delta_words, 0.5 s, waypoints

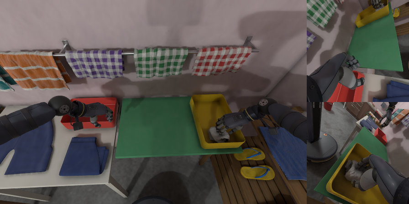R 374 655 341, 0 100 0, -100 0 -5, 38, tips 15 21 124, 21 73 126, 4 74 126, -13 73 121, -28 75 109. L -240 585 361, 0 100 0, -79 0 -61, 38, tips 15 -21 124, 21 -74 125, 4 -73 125, -13 -74 121, -28 -75 109. Base. Head 0 50. Camera 1528, 0 77 64, 100 0 0

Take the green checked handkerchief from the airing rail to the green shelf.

R left 3 up 42 cw 1 tipright 1 open 1t500500500i500500500m500500500r500501500l500501500 L right 0 close 1t500500500i500500500m500500500r500500500 B500500500 E501500
